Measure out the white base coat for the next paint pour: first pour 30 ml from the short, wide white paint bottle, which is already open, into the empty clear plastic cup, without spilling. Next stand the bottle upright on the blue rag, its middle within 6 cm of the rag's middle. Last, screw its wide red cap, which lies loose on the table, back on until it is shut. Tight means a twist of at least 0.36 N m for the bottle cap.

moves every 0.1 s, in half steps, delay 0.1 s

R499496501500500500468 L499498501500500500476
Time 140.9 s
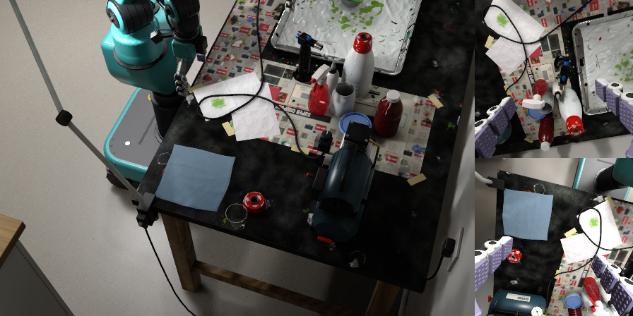C556 R462815527500600500534500594116e401730613 L534807595500600500534500594116e457730668

R504498504 L496500502499498501500
R514500508500498500500 L490504502497496503500
R536502514500496500500 L480512501495490509500
R560506521500492500500 L470522499491484516500
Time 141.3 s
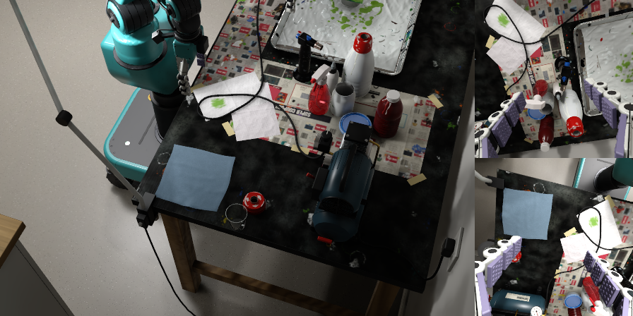C556 R464815528500600500533500594084e402730612 L533808595498600499532502595092e457730668

R589510528500490500500 L457532496487478523500
R611514536500486500500 L447544495481472529500
R629516541499484499500 L439550492478466535500
R637518544500482497500 L436552492477464536500
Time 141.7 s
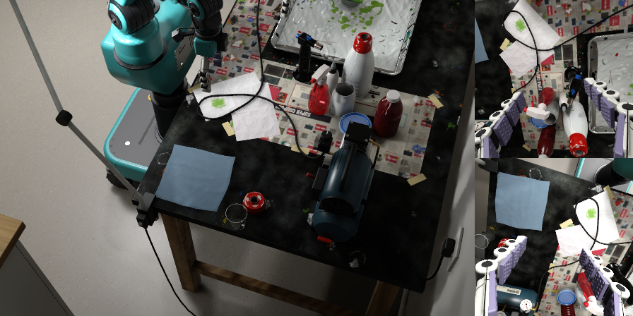C556 R480817533499600500527500596084e405729604 L526814594485598489517513598092e456730669

R641520545500482497500 L435552491477462536500
R643520547501482499500 L435552491476462538500
R643522547501484499500 L435552491476462538500
R643524547501484499500 L436552492477462539500
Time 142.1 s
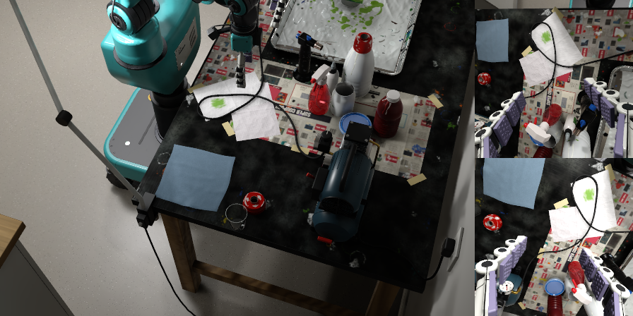C556 R502821539499600500517501598084e417728595 L516823592471591472493527596092e456730671

R643526547500484497500 L436550492477462539500
R643528547500482497500 L436550492477464539500
R643528547500482497500 L435552491477464536500
R641530545501482499500 L435552491477464536500
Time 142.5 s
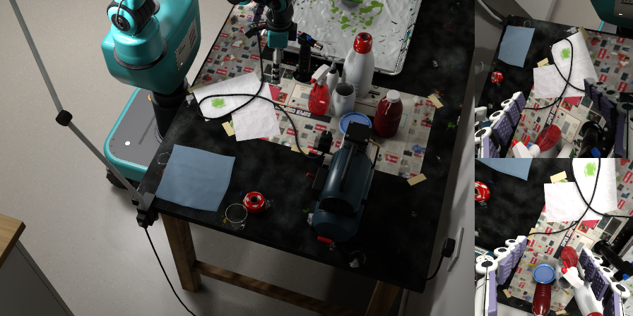C556 R525826546499600499508501600084e433731588 L506832590460580454467534588092e457730671

R641532545501482499500 L439550492478466535500
R640534547501484499500 L446542493481468532500
R640536547500484497500 L457534496485476525500
R639536545500484497500 L466522498489482517500
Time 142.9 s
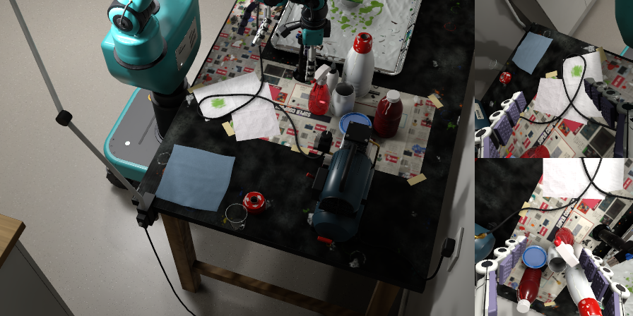C556 R550832554499600500498500600084e451738585 L497840588457565438445536575092e462731668

R630532543500484497500 L479512499493490510500
R616528538500486497500
R590522530500488497500 L494500500
R564516522
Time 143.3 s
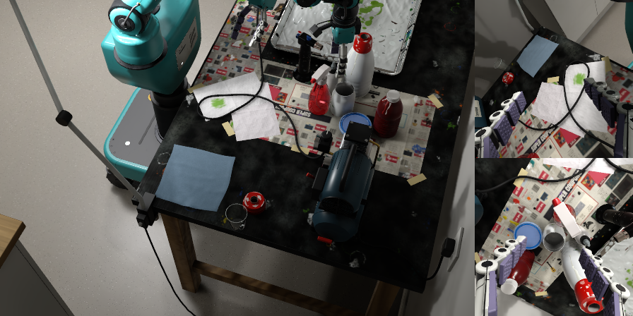C556 R567836559499600500491500600084e466748584 L495841588457563435441536573092e464732667

R537508513
R519502507501498499500
hold
hold
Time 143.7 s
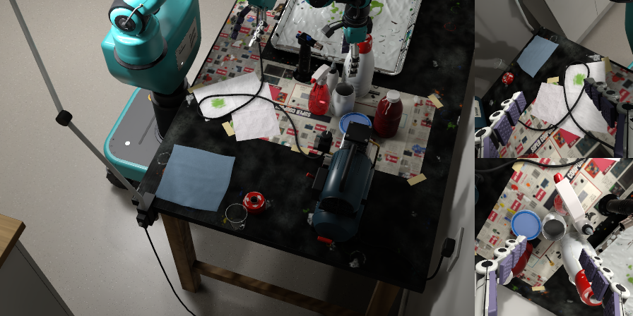C556 R572838561500600500489500599084e470751584 L495841588457563435441536573092e464732667

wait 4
R496494502 L496496502
hold
hold
hold
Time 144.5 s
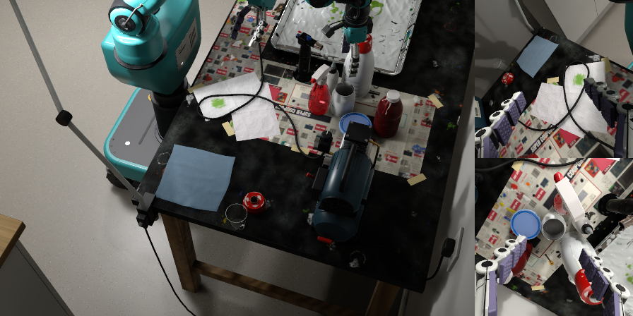C556 R571838561500600500489500599084e470751584 L495841588457563435441536573092e463732668

hold
R499504501
R499514501
R499536501
R499556501
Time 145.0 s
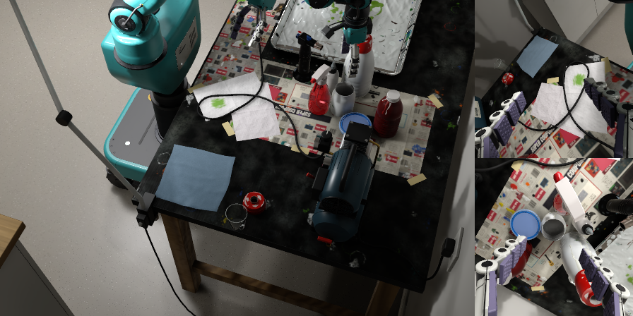C556 R571840561500600500489500599084e470751584 L495841588457563435441536573092e463732668

R499580501
R499596501
R499604501
R499602501
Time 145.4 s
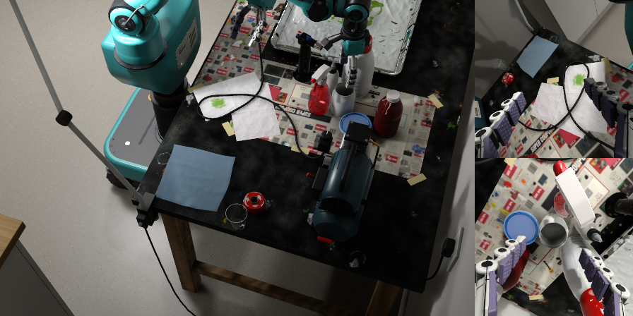C556 R572854561500600500489500599084e474755583 L495841588457563435441536573092e463732668

R497594500
R497582500
R497566500
R499552501
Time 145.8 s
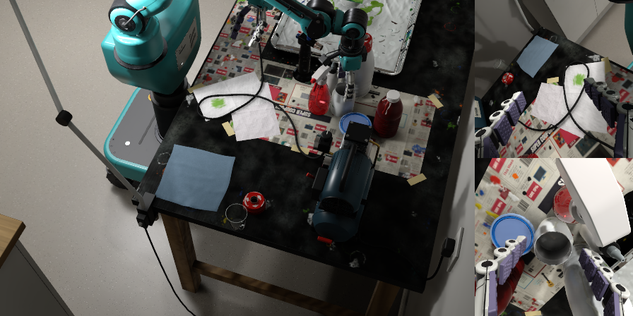C556 R572869561500600500489500599084e479760582 L495841588457563435441536573092e463732668

R499540501
R499530501
R499518501
hold
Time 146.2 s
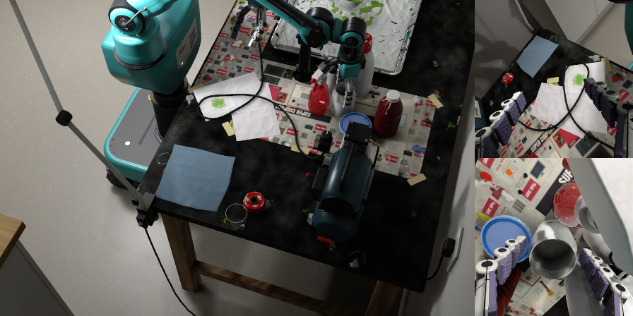C556 R572875561500600500489500599084e481763582 L495841588457563435441536573092e463732668

hold
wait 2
R497496500500500500468
hold
hold
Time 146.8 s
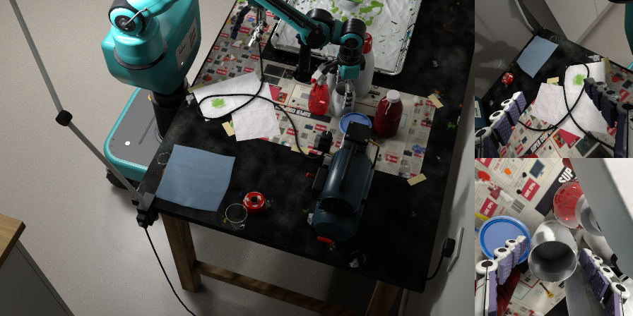C556 R571875561500600500489500599084e481763582 L495841588457563435441536573092e463732668

hold
hold
hold
hold
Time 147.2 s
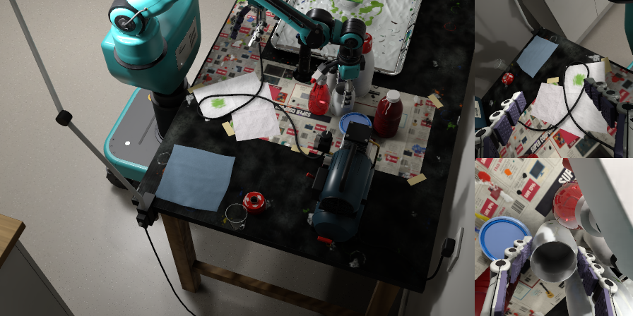C556 R571875561500600500489500599066e481763582 L495841588457563435441536573092e463732668

hold
R499488501
R500474500
R499452499499498499500
R497430494
R495408479499490501500
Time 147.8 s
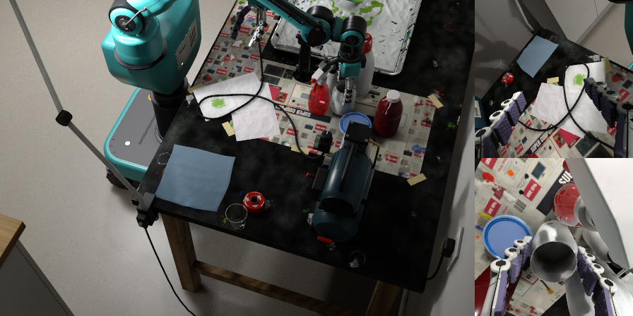C556 R572870561500600500488500599066e479761582 L495841588457563435441536573092e463732668

R493394461499484504500
R491384439497476509500
R488380425496470510500
R476382414496466510500
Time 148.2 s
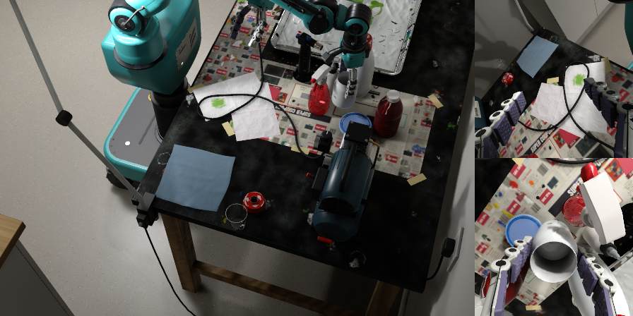C556 R571853553497600499477500597066e475757580 L495841588457563435441536573092e463732668

R460388411495466511500
R436404407493468513500
R414420408492470514500
R394442414491472516500
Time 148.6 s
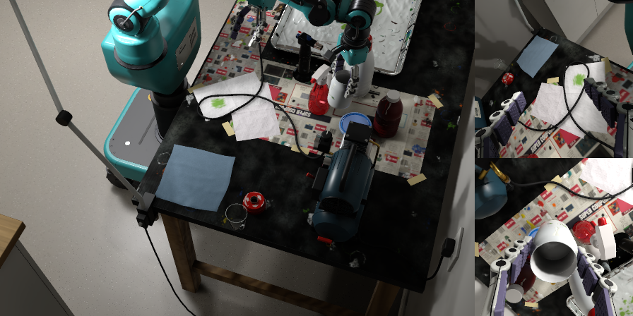C556 R563837538490599495460501592066e470752577 L495841588457563435441536573092e463732668

R380458417491474516500
R373474425491478516500
R368484428491480516500
R364492432491482516500
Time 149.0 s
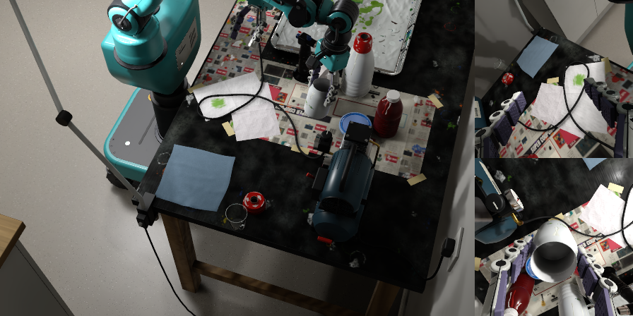C556 R544833525484598488448502586066e460745576 L495841588457563435441536573092e463732668

R361496435489482514500
R361500438489484514500
R361500438489484514500
R362504436489484514500
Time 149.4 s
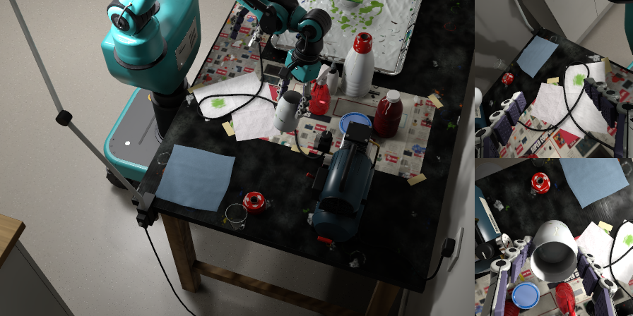C556 R522833515478596481440502580066e449739577 L495841588457563435441536573092e464732667

R365506431488484516500
R369510423486482517500
R376514416482480519500
R385522406479478522500
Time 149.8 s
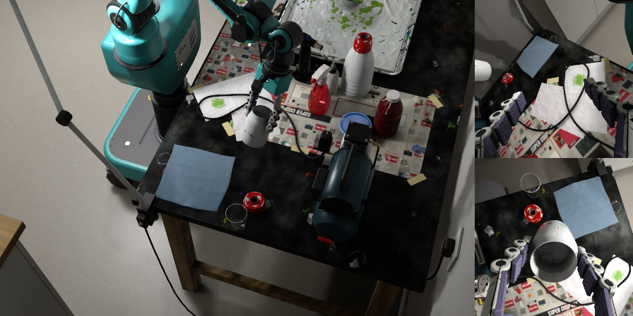C556 R502835503473592472432502574066e441735577 L495841588457563435441536573092e464732667

R396528397477478522500
R414536387472476523500
R434544380468476525500
R458550375465474525500
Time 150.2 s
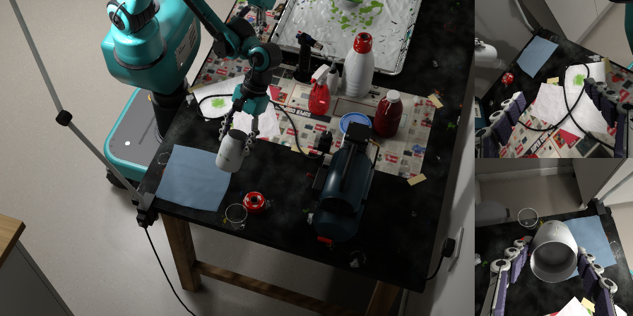C556 R487841486466584457423502564066e441737573 L495841588457563435441536573092e464732667

R476554373464474527500
R492556374464474527500
R499556376464476524500
R504552388467478521500
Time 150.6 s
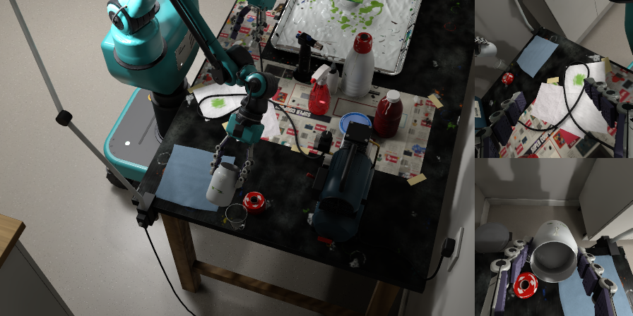C556 R484850465463568437415502553066e450745561 L495841588457563435441536573092e463732667

R503546404471480519500
R504534429478484515500
R504522452485488510500
R503510473
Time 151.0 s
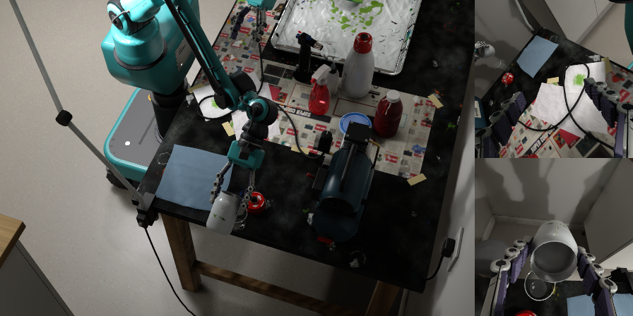C556 R485856452463556426410500544066e456754553 L495841588457563435441535573092e463732668

hold
hold
R499496501497500500500
hold
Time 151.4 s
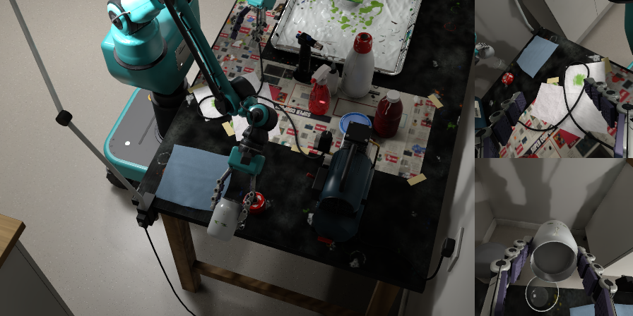C556 R485857450464555424410500543066e457755551 L495841588457563435441536573092e463732668

hold
R500496503
hold
hold
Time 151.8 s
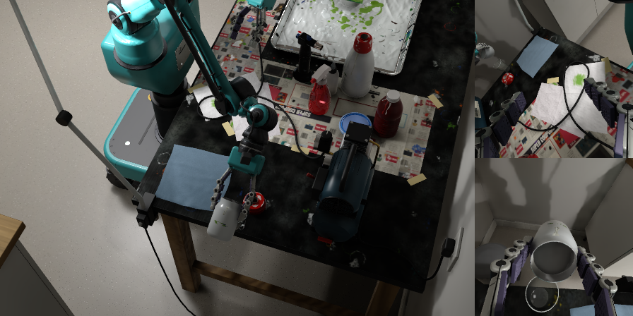C556 R485857450464554424410500543066e457756551 L495841588457563435441536573092e463732668

hold
hold
hold
hold
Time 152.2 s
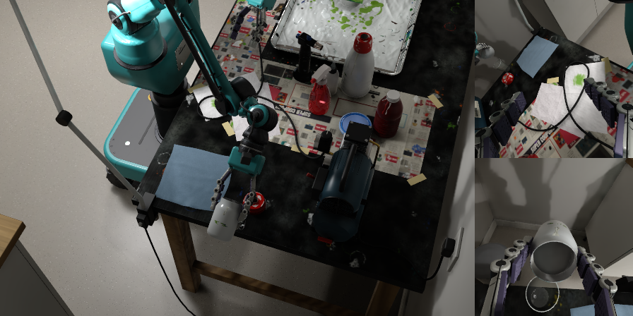C556 R485857450464554424410500543066e457756551 L495841588457563435441536573092e463732668

hold
hold
hold
hold
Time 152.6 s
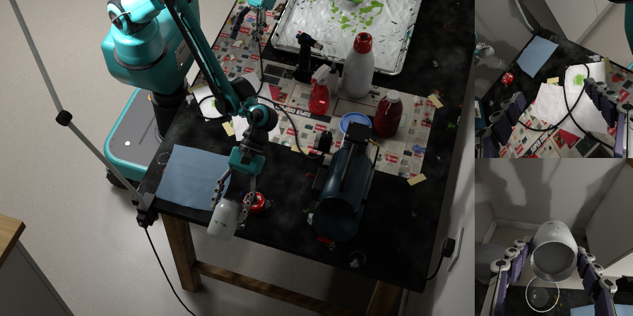C556 R485857450464554424410500543066e457756551 L495841588457563435441536573092e463732668

hold
R499496501497500500500
R500500503496500502500
R500504503494500503500
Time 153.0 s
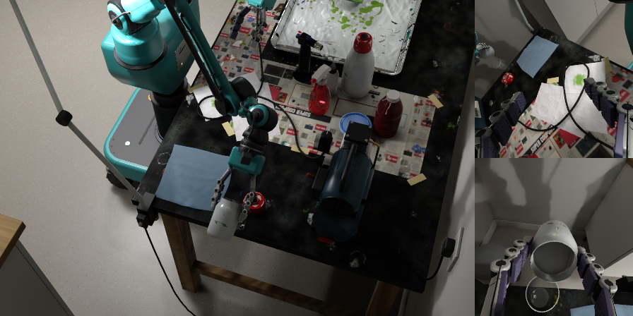C556 R485858450464554424410500543066e457756551 L495841588457563435441536573092e463732668

R500508506490500505500
R500512506486500506500
R500516506485500508500
R502520504485500508500
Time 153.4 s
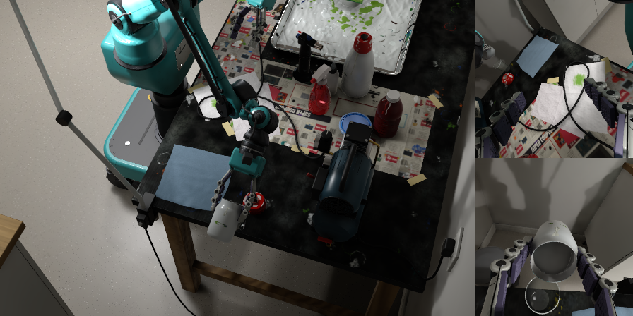C556 R485860450462548421410500543066e460759550 L495841588457563435441536573092e463732668

R502520504485502508500
R502518504485502508500
R500516506486500506500
R500510506487500505500
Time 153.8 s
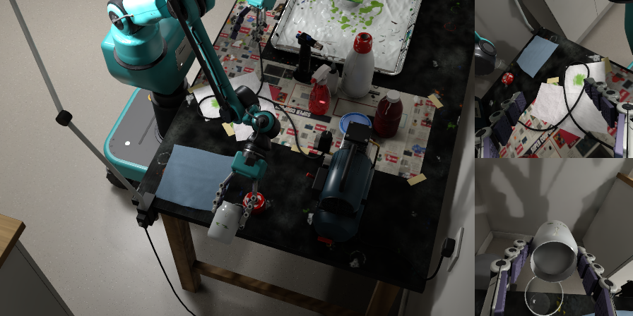C556 R485864451460540417410500543066e465765548 L495841588457563435441535573092e463732668

R499506504
R499504504492500503500
R499502504490500505500
R500500506487500505500
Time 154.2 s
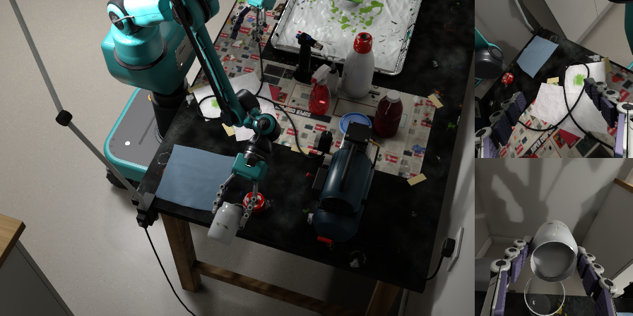C556 R485865451460535415410500543066e467769547 L495841588457563435441536573092e463732668

R502498504486500506500
R500496506489500506500
R499496504489500506500
R499496504490500505500
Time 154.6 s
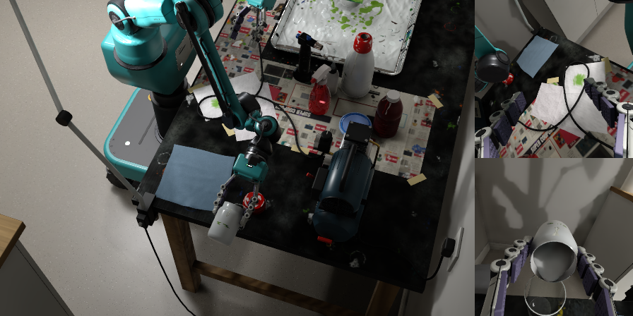C556 R486866451459528413410500543066e469772546 L495841588457563435441536573092e463732668

R500496503492500503500
R500496503
hold
hold
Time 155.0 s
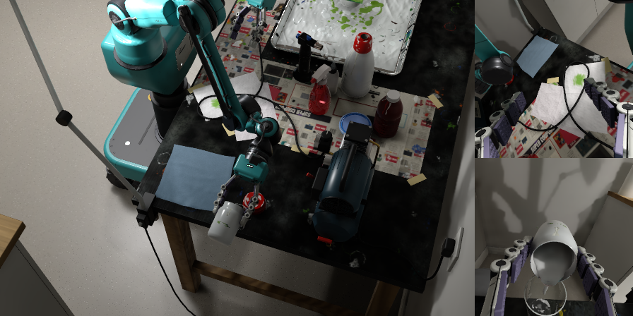C556 R486866451458525413410500543066e470774546 L495841588457563435441535573092e463732668

hold
hold
R500494503499500501500
R499494504
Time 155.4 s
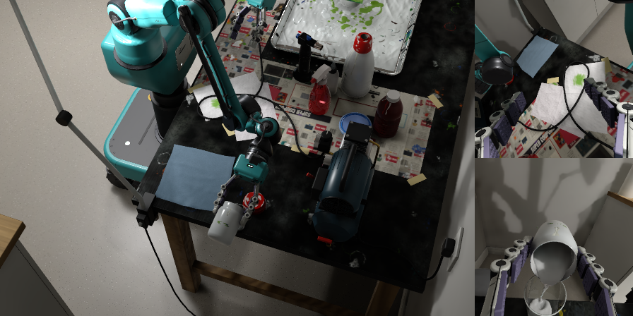C556 R486866451458525413410500543066e470774546 L495841588457563435441536573092e463732668

hold
hold
hold
hold
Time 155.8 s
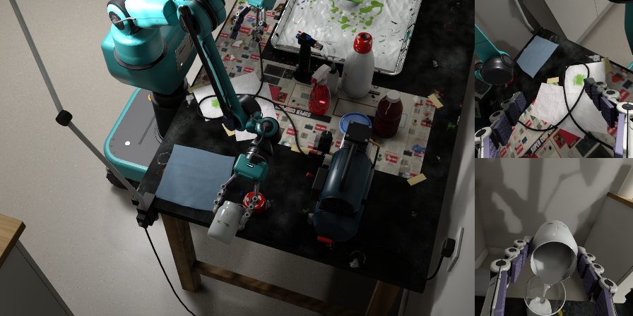C556 R486866452458524412410500543066e470774546 L495841588457563435441536573092e463732668

hold
hold
hold
hold
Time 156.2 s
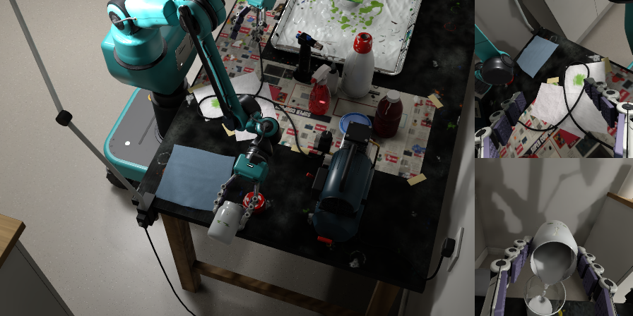C556 R486866452458524412410500543066e470774546 L495841588457563435441536573092e463732668

hold
hold
hold
hold
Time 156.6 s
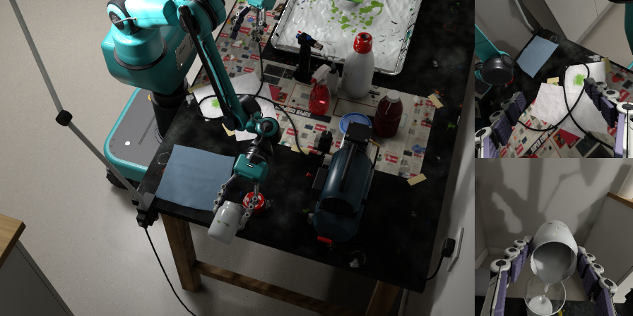C556 R486866452458524412410500543066e470774546 L495841588457563435441536573092e463732668

hold
hold
hold
hold
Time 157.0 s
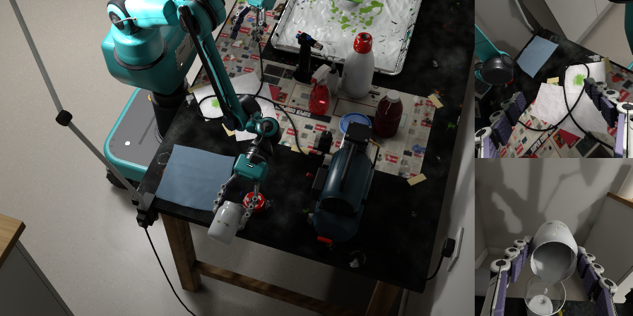C556 R486866452458524412410500543066e470774546 L495841588457563435441536573092e463732668

hold
hold
hold
hold
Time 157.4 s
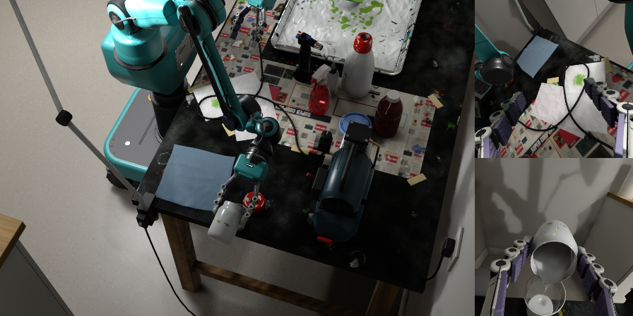C556 R486866452458524412410500543066e470774546 L495841588457563435441536573092e463732668

hold
hold
hold
hold
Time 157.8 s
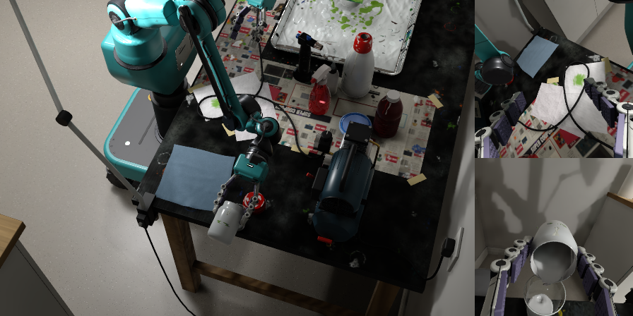C556 R486866452458524412410500543066e470774546 L495841588457563435441536573092e463732668

hold
hold
hold
hold
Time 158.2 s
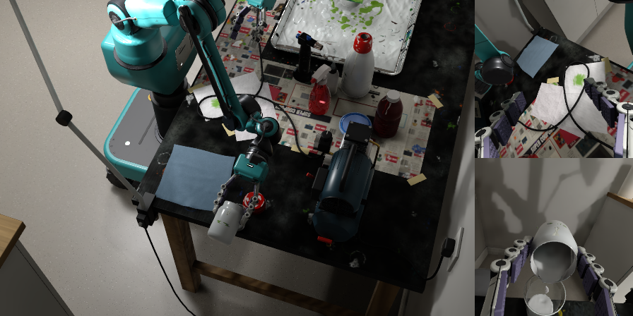C556 R486866452458524412410500543066e470774546 L495841588457563435441536573092e463732668

hold
hold
hold
hold
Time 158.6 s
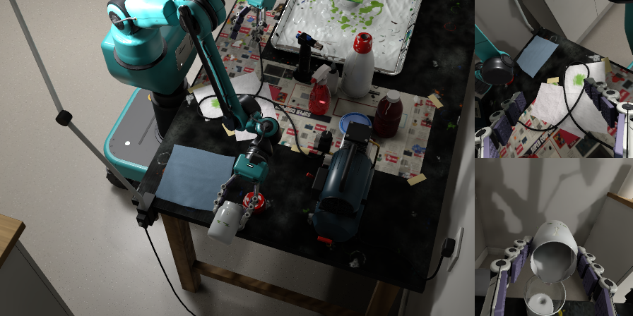C556 R486866452458524412410500543066e470774546 L495841588457563435441536573092e463732668

hold
hold
hold
hold
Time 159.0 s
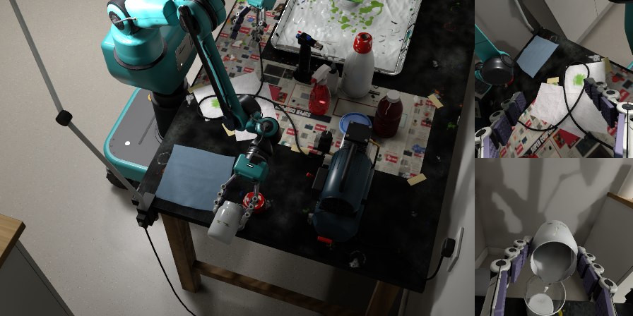C556 R486866452458524412410500543066e470774546 L495841588457563435441536573092e463732668

hold
R499494501507500496500
R499494499514500491500
R497494497521500489500
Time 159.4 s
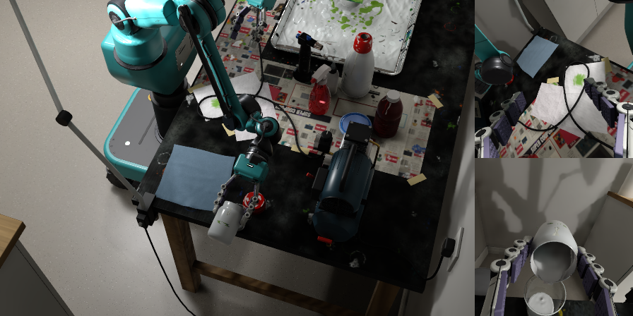C556 R486866451459528413410500543066e469772546 L495841588457563435441535573092e463732668

R496494496525500488500
R496494496525500488500
R496492499524500489500
R497492500520500491500
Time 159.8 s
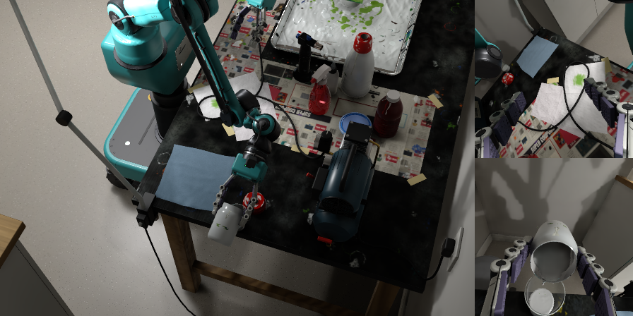C556 R485866451461542418410500543066e465766547 L495841588457563435441536573092e464732668

R499492501515500492500
hold
hold
hold
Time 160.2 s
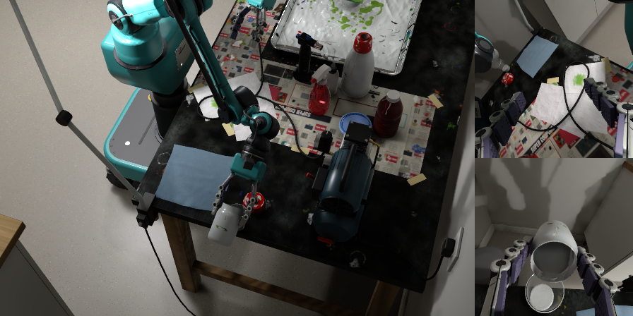C556 R485865450462549421410500543066e462763548 L495841588457563435441536573092e464732668

hold
hold
hold
hold
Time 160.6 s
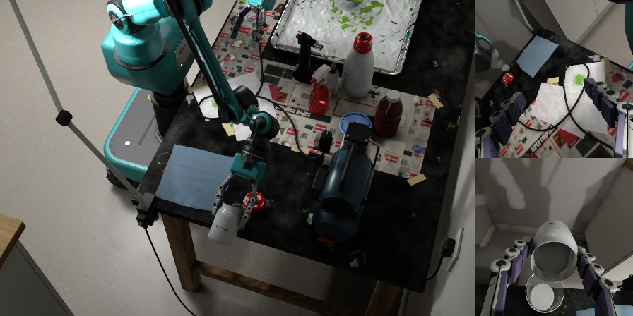C556 R485865450462549421410500543066e462763548 L495841588457563435441536573092e463732668

hold
hold
hold
R499492501503500497500
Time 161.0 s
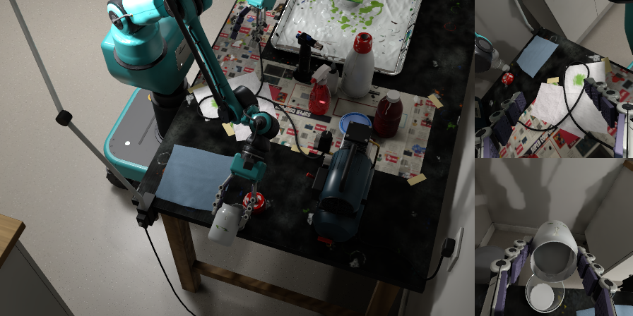C556 R485865450462549421410500543066e462763548 L495841588457563435441536573092e463732668

R499488501507500496500
R496478502515500492500
R494470500521500489500
R486466500529500486500
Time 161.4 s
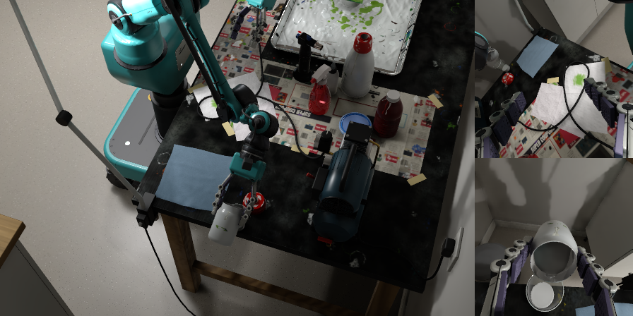C556 R485863450464555425410500544066e459759549 L495841588457563435441535573092e463732668

R477466501536500482500
R466470504540500480500
R455476507543500477500
R448482514543498477500
